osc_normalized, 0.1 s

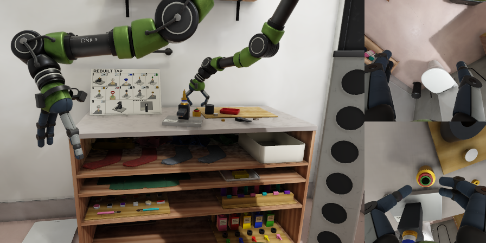R 638 -328 72, 0 0 -100, -91 -42 0, 48, tips 0 -33 130, 12 32 131, -12 32 131. L 443 593 129, 0 0 -100, -100 0 0, 126, tips 0 75 145, 12 -74 147, -12 -74 147. Base. Camera -142 906 344, 56 -79 -24, -81 -58 1

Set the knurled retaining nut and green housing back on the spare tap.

[0.000, -0.004, -0.004, 0.000, 0.000, 0.000, 0.23, 0.000, 0.000, 0.000, 0.000, 0.000, 0.000, 0.000, 0.000, 0.000, 0.000, 0.000, 0.000, 0.000, 0.000, 0.000, -1.00, 0.000, 0.000, 0.000, 0.000, 0.000, 0.000, 0.000, 0.000, 0.000, 0.000, 0.000, 0.000]
